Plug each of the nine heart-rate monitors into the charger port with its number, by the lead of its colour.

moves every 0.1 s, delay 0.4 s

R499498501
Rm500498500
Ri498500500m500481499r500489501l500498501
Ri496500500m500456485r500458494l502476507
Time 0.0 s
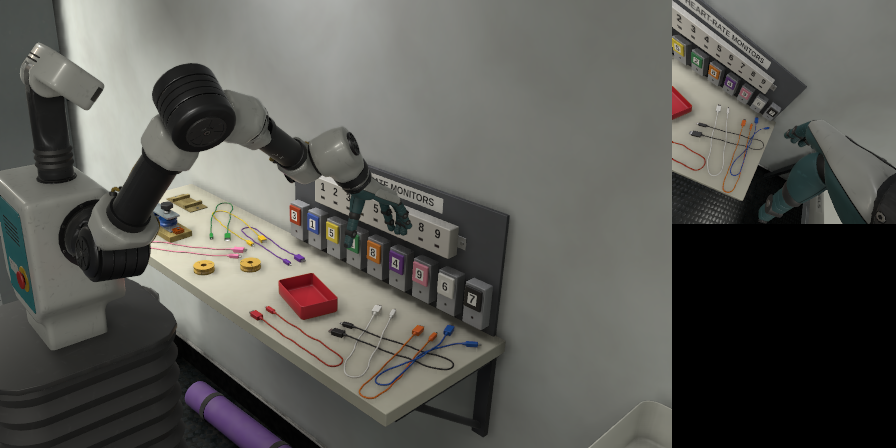C524 R520650574500600500578500563096t515488623i521606624m504606625r487607622l472604602e451568504

Ri495500500m502445462r502437467l506446496
Rm502460457r503450448l507439468
Ri498500500m502483469l505462455
Rl501489465
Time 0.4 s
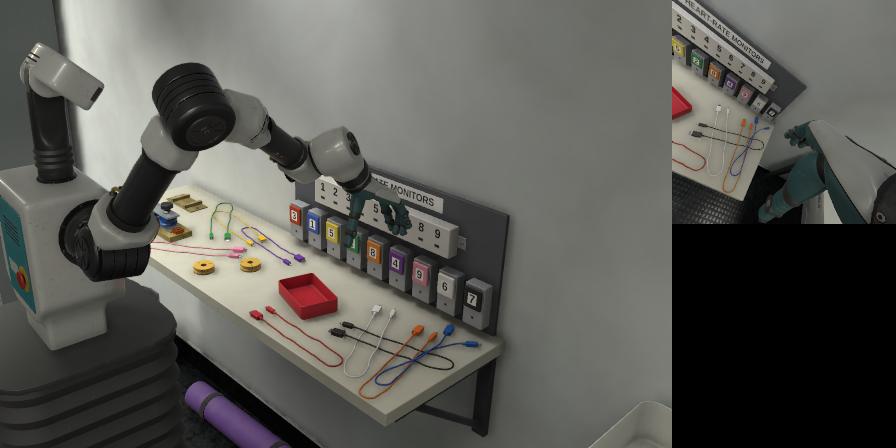C524 R520650574500600500578500563096t515488623i520606624m504593625r487599622l472602603e451568504

Rm500499494l500500486
Rm500500496r500501495l501500495
R498496501l501501497
R498488500r500500498l501500498e501493497
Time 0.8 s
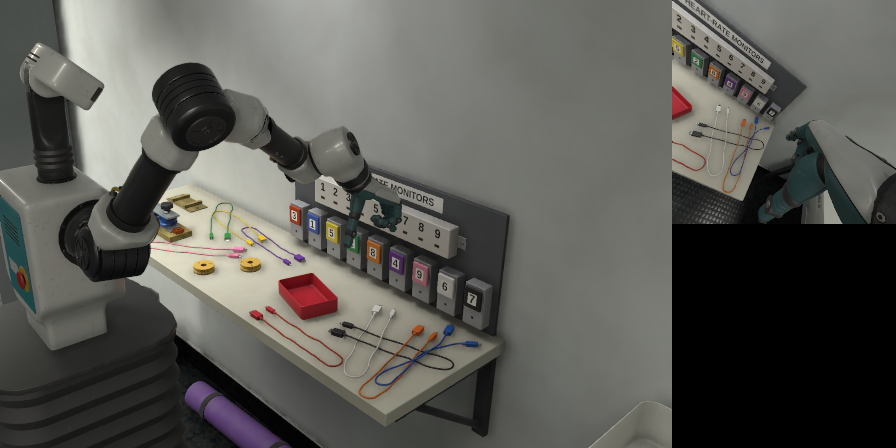C524 R520650574500600500578500563071t515488623i516605624m506544580r490540572l479537570e451568504

R498479500r500500499l500501499e501484497
R499473501e502477497
R499477501e505479497
R500484501e506485496
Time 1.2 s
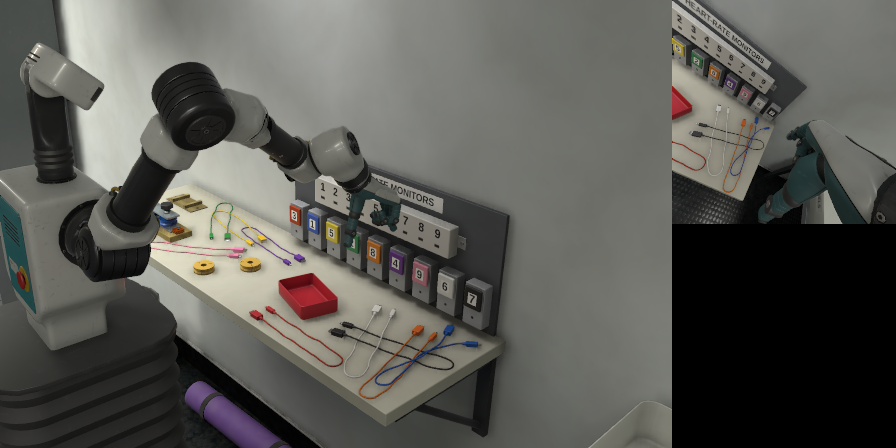C524 R520649574500600500578500563072t515488623i515605624m506544575r490540567l479538561e450568504

R500492501
hold
hold
hold
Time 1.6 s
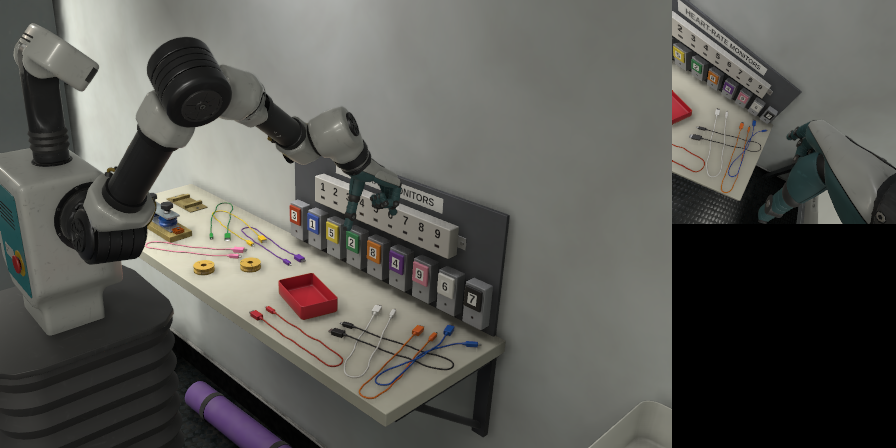C524 R520641574500600500578500563072t515488623i515606624m506544575r490540566l479539560e450559504

hold
hold
hold
R500498500
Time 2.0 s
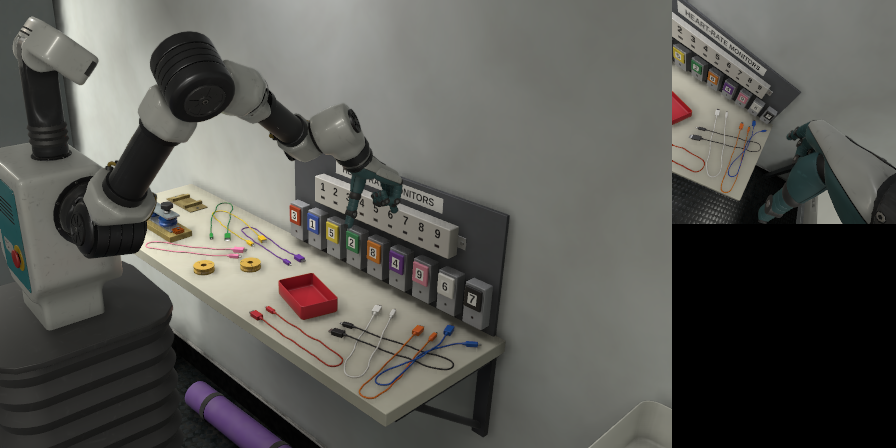C524 R520639574500600500578500563072t515488623i515606624m506544575r490540566l479539560e451557504

R501499499
R503499498501501500500
R506500497502502500500
R508500495502502499500
R509502493502502499500
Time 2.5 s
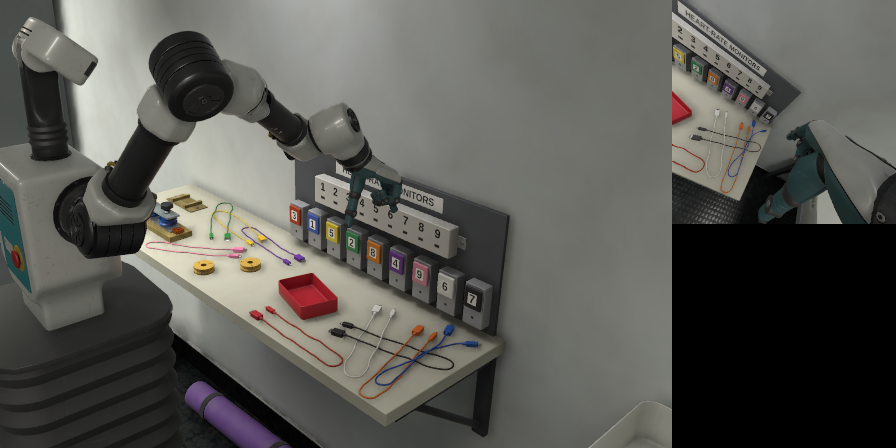C524 R520639574500600500578500563072t515488623i515606624m506544575r490540566l479539560e451557504

R511502492503503499500
R513503491503504499500
R515504490504504499500
R516506488504505499500
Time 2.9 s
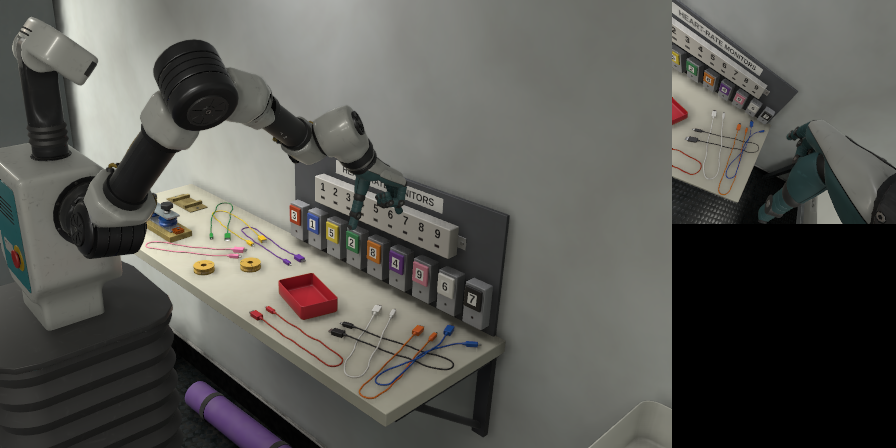C524 R523640572500600502579499561072t515488623i515606624m506544575r490540566l479539560e453560500

R518508486505506499500
R519510485504507499500
R520512483505508498500
R521514482505509498500
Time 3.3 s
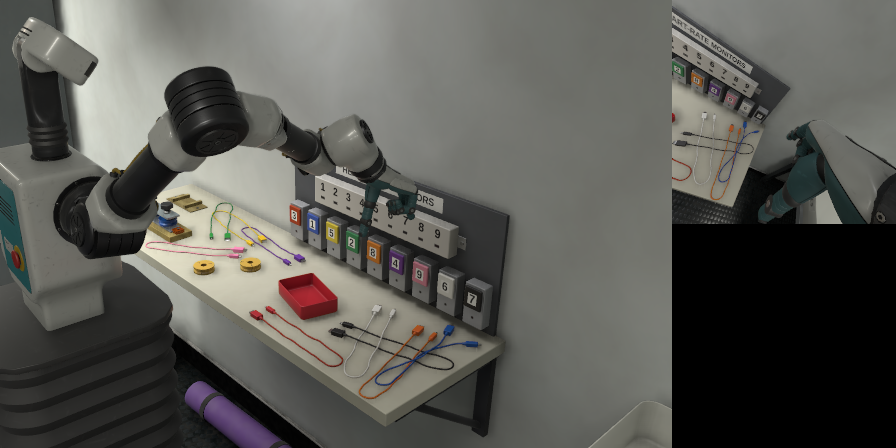C524 R528642568501600506582495557072t515488623i515606624m506544575r490540566l479539560e458568492

R521517480506510498500
R521519479506511498500
R520522478506512498500
R519525477506513498500
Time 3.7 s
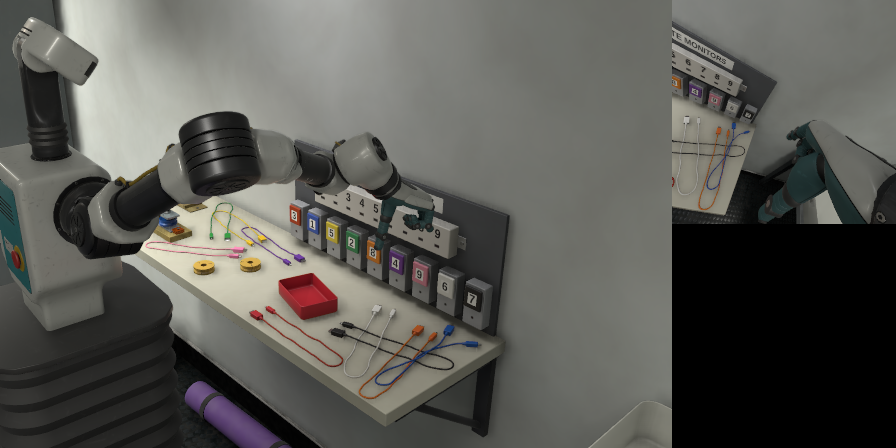C524 R536646562504599513587490549072t515488623i515606624m506544575r490540566l479539560e463581483

R518527477505514498500
R516529477506514498500
R514531477506515498500
R512533477506516498500
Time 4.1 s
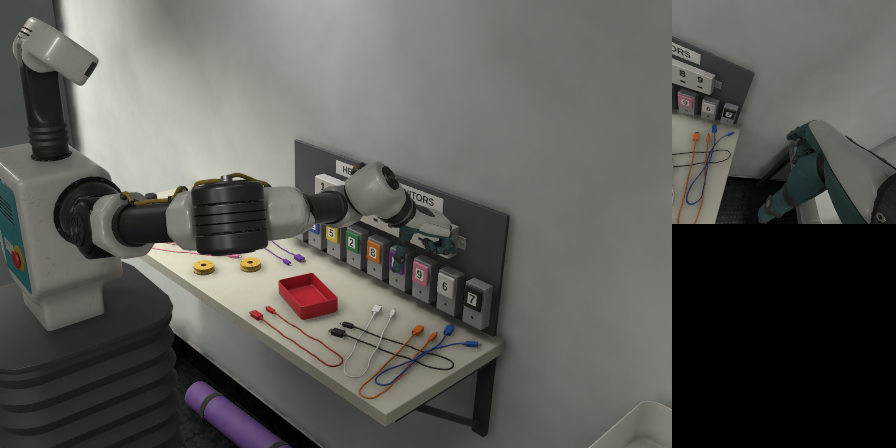C524 R545654554509598520593485534072t515488623i515606624m506544575r490540566l479539560e466600473

R509534478505516499500
R506536479505515499500e489553498
R503536480504515499500
R500536482504515499500
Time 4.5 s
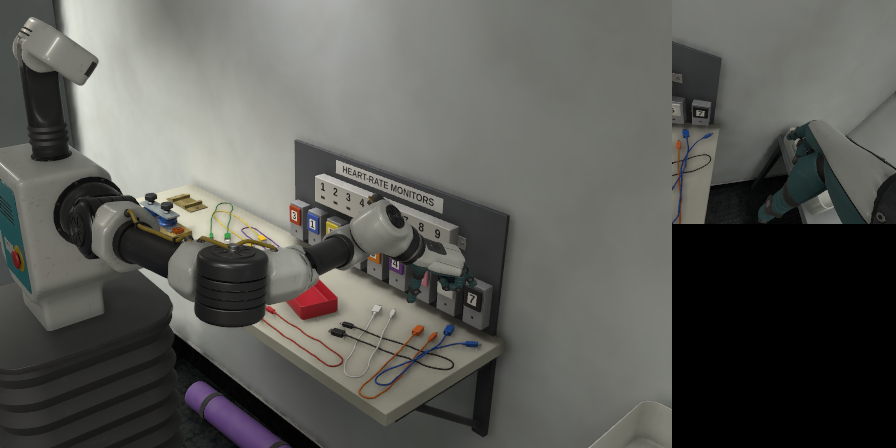C524 R552666544515595526597480514072t515488623i515606624m506544575r490540566l479539560e466622467

R498535483504515499500
R495534485504515499500
R494532487503514500500
R492531489503513500500
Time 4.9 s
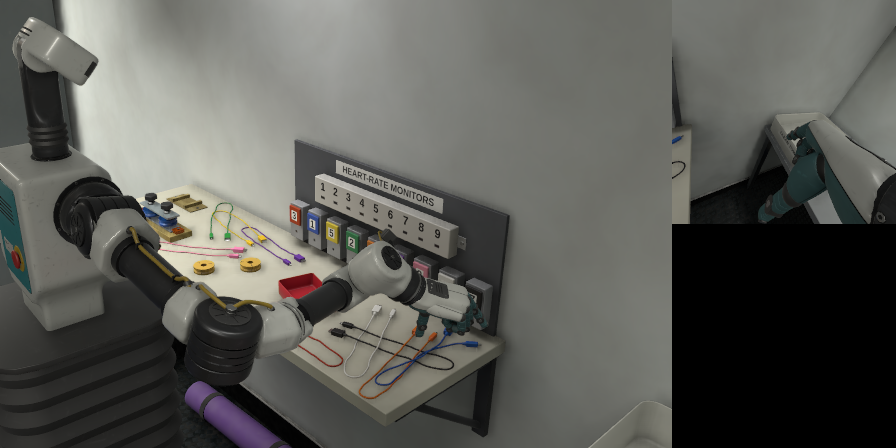C524 R556681535523593529597479492072t515488623i515606624m506544575r490540566l479539560e462643466

R491529491502512500500
R491526492502511500500
R491522494502510500500
R491520496502508500500
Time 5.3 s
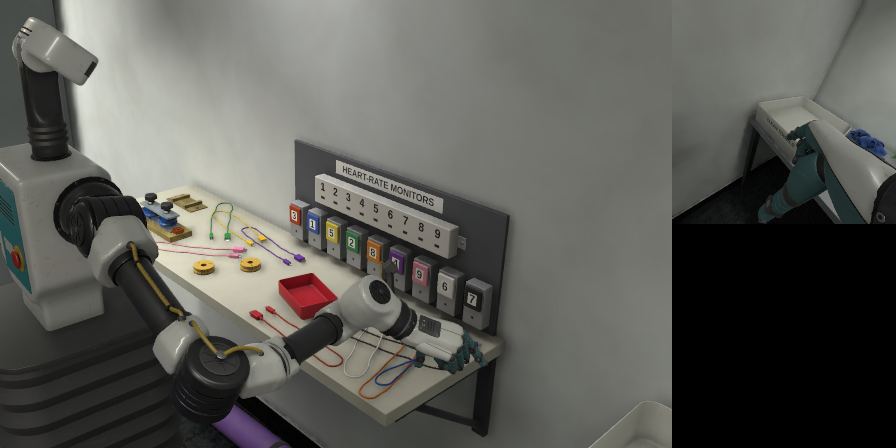C524 R555693529529591529594479473072t515488623i515606624m506544575r490540566l479539560e456660469

R491517497501507500500
R493514498501506500500
R494509498500505500500
R496506499500503500500
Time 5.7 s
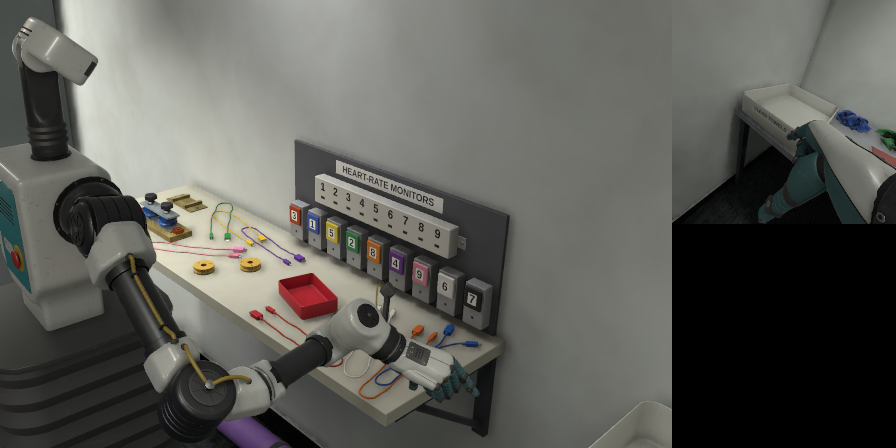C524 R552706525534590527588480456072t515488623i515606624m506544575r490540566l479539560e449672473

R497503500500502500500
hold
hold
hold
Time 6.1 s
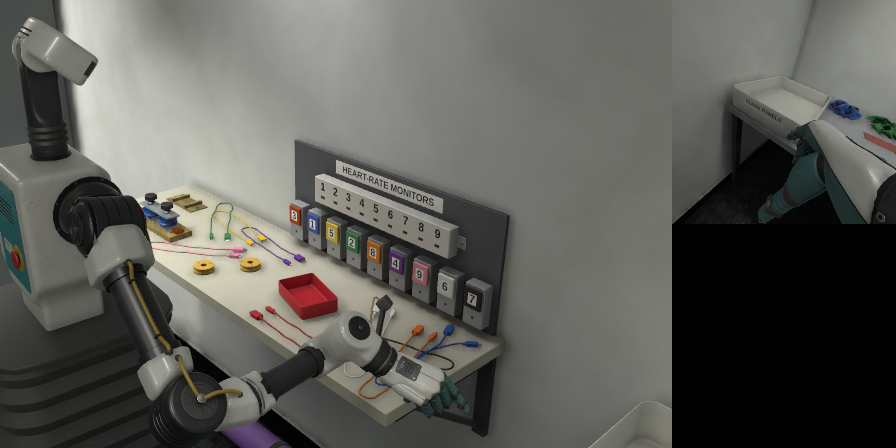C524 R549712523536590525583481448072t515488623i515606624m506544575r490540566l479539560e445678476

hold
hold
R499497502
hold
R499497502
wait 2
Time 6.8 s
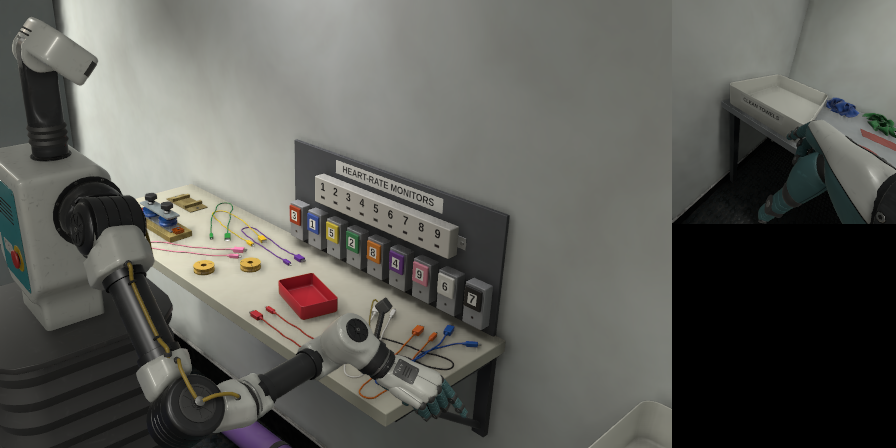C524 R548714523536590524582481447072t515488623i515606624m506544575r490540566l479539560e445679476

hold
B502502503
B509509513
B519519528
B528530544
B536539555
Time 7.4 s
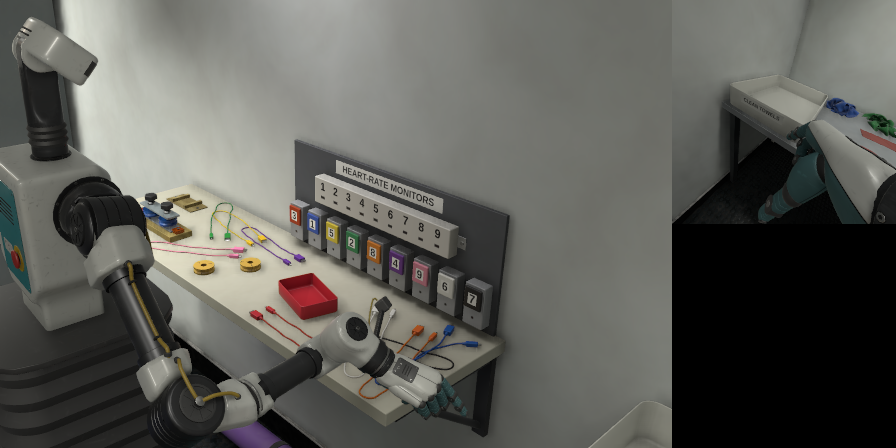C524 R548713523536590525582481447072t515488623i515606624m506544575r490540566l479539560e445679476

B541545563
B543547566
B540545563
B535540556
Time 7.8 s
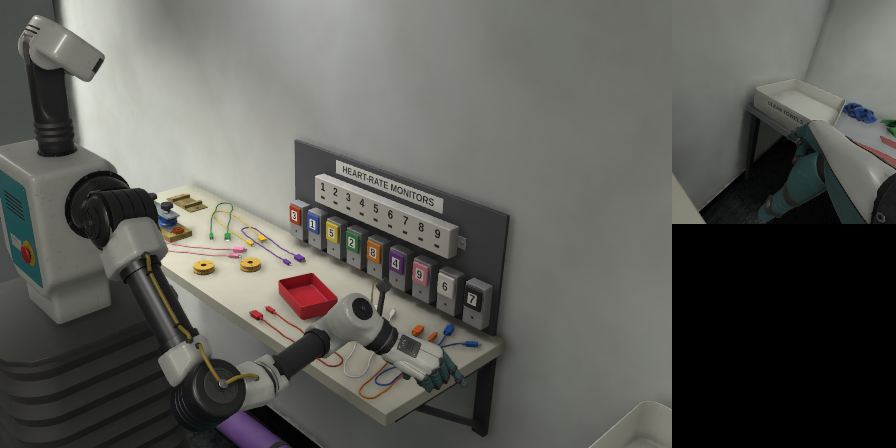C524 R551713550534590528587481454072t515488623i515606624m506544575r490540566l479539560e451680492

B529532547
B520522533
B510510515
hold
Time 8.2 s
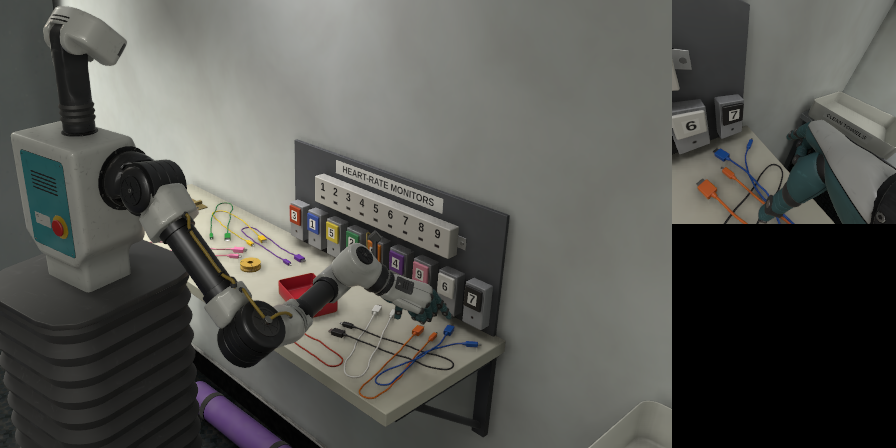C524 R551713609528590533594481471072t515488623i515606624m506544575r490540566l479539560e463680530

hold
hold
hold
hold
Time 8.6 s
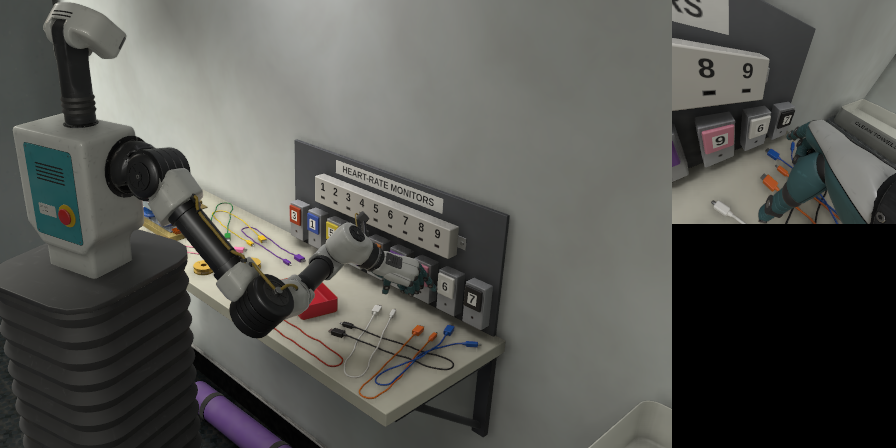C524 R547713633526590535596481478072t515488623i515606624m506544575r490540566l479539560e467678552

hold
hold
hold
hold
